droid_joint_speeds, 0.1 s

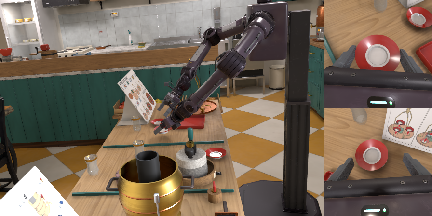R joints 76 13 -125 68 -7 -18 -72, 634 31 67, 58 40 -71, 57 -82 0, 110. L joints 44 61 -90 88 5 -6 -109, 566 265 55, 70 -35 -62, -44 -90 0, 94. Torso joints 819. Base. Camera 88 1716 651, 29 -91 -30, -96 -28 -10

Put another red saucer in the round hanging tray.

[-0.09, 0.00, 0.10, -0.08, 0.00, 0.19, -0.31, 0.00, 0.01, 0.16, -0.01, 0.10, -0.03, 0.12, -0.03, 0.20, -0.016, 0.000, 0.000, 0.00]
